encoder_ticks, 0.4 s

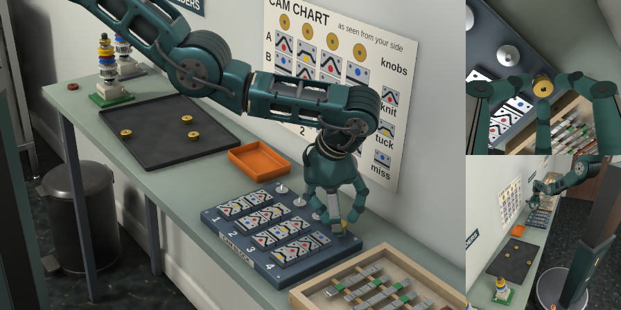R joints 8 44 41 18 -109 26, 582 -40 53, 20 -2 -98, 80 -57 17, 34, tips 0 -26 152, 22 13 152, -22 13 152. Torso joints 761. Base. Camera 462 -976 729, -7 86 -50, 100 7 -1
2144,2544,2511,2255,810,2349,34,0,-26,152,22,13,152,-22,13,152,761,0,0,2048

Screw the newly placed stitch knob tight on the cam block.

2067,2566,2467,1902,806,1842,34,0,-25,152,21,12,152,-22,13,152,761,0,0,2048
